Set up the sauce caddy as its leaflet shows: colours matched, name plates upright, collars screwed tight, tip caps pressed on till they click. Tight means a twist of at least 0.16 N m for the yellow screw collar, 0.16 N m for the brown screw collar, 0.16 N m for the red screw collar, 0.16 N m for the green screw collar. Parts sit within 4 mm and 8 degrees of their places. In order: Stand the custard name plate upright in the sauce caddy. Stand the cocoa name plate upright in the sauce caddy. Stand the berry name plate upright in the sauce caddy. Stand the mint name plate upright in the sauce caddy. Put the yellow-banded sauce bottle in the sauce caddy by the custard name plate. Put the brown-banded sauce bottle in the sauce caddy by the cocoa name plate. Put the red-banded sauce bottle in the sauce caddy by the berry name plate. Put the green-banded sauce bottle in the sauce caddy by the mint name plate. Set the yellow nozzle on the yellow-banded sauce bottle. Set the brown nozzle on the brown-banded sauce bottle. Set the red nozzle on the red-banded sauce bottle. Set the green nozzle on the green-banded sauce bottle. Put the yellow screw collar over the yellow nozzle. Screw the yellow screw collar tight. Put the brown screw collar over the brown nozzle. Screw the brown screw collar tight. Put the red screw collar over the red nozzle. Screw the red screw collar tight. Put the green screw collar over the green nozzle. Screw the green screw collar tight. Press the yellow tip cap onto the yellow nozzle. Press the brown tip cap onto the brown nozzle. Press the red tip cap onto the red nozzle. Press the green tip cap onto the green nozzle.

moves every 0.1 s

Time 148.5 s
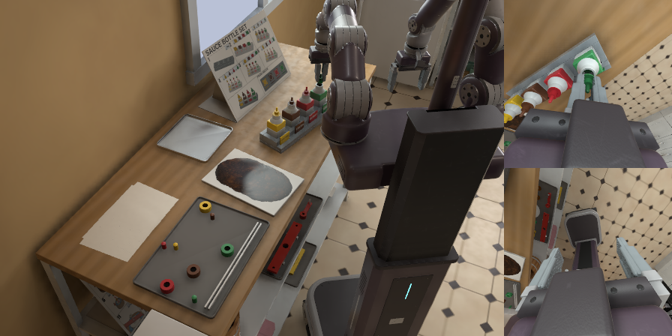C543 R629729591500600501599500511094e645615553 L567756644500600498599500510014e566660588

L500500499
L500501500
L500504500
L501505500
L501505499501501501500
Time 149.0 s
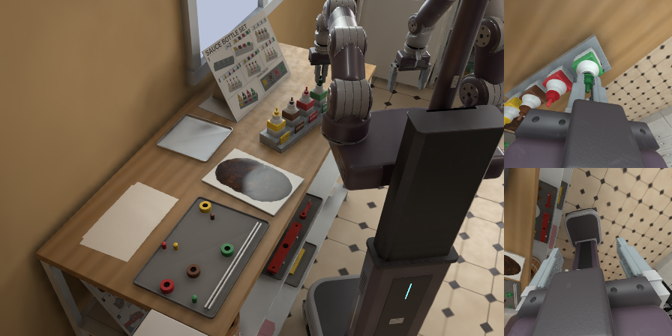C543 R629729591500600501599500511094e645615554 L567758645500600498599500510014e566662588

L500505499
L500504499500500500500
L500504499
L500503499
L500502499
